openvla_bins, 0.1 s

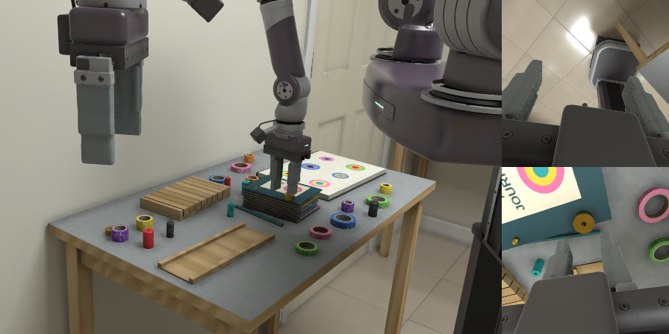R 74 44 1225, -6 95 31, 77 24 -59, 35. L -135 -31 540, -6 95 32, 4 -31 95, 94. Base. Camera 515, 6 -95 -32

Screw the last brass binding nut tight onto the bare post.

128 128 127 128 128 128 94 127 129 127 128 128 128 255 130 136 137
